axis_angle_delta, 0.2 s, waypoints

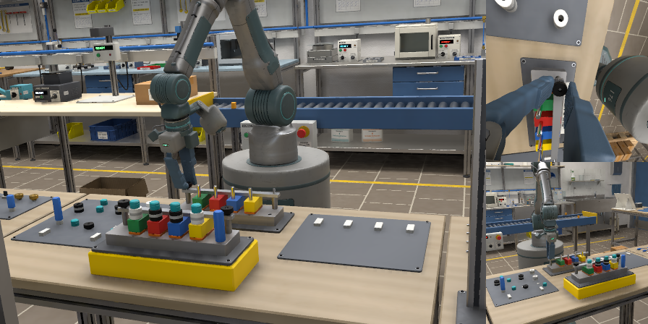R 387 -169 84, -16 6 -99, -92 35 17, 24. Base. Camera 1765 273 496, -95 -20 -25, -19 98 -6

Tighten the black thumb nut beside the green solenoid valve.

position: 0.3 0.5 0.0; rotation: -0.01 -0.01 -1.00 29.0; gripper: 1.3
base: 0.0 0.0 0.0
